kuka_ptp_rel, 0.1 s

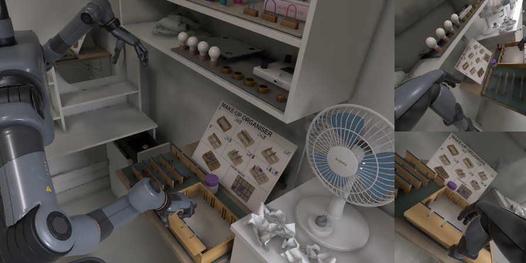R joints 2 72 -54 119 -6 -33 75, 443 -242 877, 9 3 -100, 97 23 9, 61, tips 17 7 124, 27 85 125, 6 85 124, -13 41 63. L joints -1 58 25 143 75 -94 17, 430 302 1213, 0 0 -100, -92 39 0, 96, tips 17 13 122, 29 -106 123, 6 -107 125, -18 -107 121. Torso joints 782. Base. Camera 178 -910 1669, 36 76 -54, 92 -39 6

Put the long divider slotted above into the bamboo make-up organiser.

R: PTP_REL {A1 0.01, A2 0.32, A3 0.09, A4 0.44, A5 0.22, A6 -0.19, A7 -0.01}
R: GRIP(60.7)
R: SET_thumb({thumb_x 0.0, thumb_y 1.0, thumb_z 0.0})
R: SET_ring({ring_x 0.1, ring_y -0.4, ring_z 1.5})
